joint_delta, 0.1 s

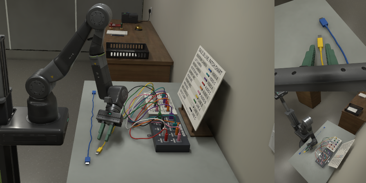R joints 8 46 120 -67 57 -17, 359 -242 907, -29 -73 -61, -93 37 0, 24. Torso joints 475. Base. Camera 369 -1478 1664, 9 91 -39, 100 -8 6

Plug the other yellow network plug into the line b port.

R540520511436478536500 B500500500
